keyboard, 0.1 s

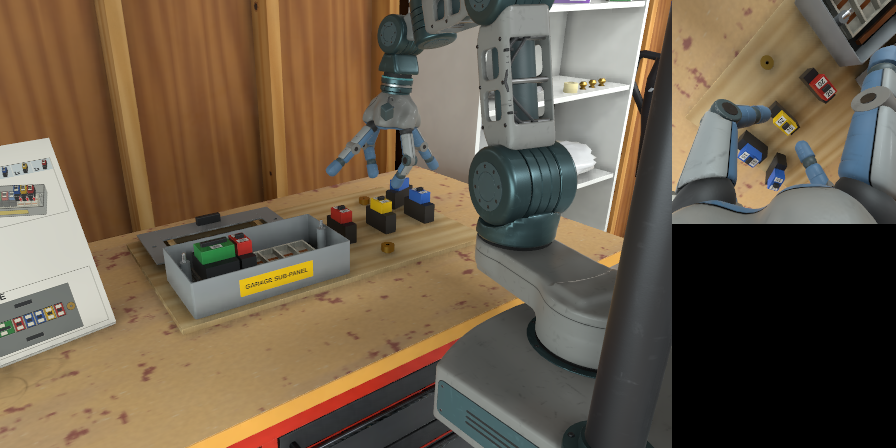R 91 347 1067, -11 99 -7, -53 0 85, 54, tips 0 -37 157, 124 0 138, 0 36 158, -124 0 138. Base. Camera 476, -1 39 92, 100 1 0

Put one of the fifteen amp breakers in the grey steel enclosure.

> d18 f1 w14
